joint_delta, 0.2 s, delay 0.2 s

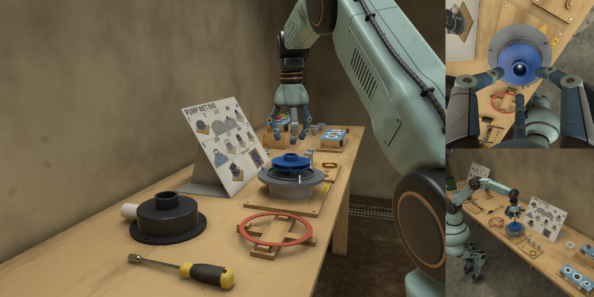R joints 62 33 66 9 76 124, 287 -515 180, 0 0 -100, -99 13 0, 61, tips 0 -38 147, 33 19 146, -33 19 146. Torso joints 226. Base. Camera 60 408 372, 42 -88 -23, -91 -42 -4

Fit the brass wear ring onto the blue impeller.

R500502497500501500501t500499499i500500500m499501499 B499484500
